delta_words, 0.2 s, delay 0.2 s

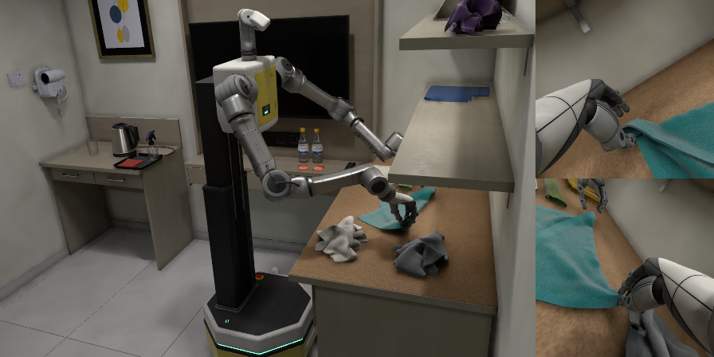R 444 818 1569, 10 99 3, 94 -10 33, 1, tips 19 51 133, 25 69 135, 6 67 135, -11 63 132. L 652 817 1917, 16 94 -30, -84 29 47, 43, tips 14 -21 134, 25 -81 135, 7 -80 135, -11 -81 131. Base. Camera 887, -2 36 93, 100 7 0

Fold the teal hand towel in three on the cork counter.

R right 0 tipaway 0 close 1t503527486i498485495m501489496r500500500 L right 13 up 10 away 33 tipaway 1 cw 1 tipleft 1 open 1t499501501i499500500m500500500r500501500 B500500500
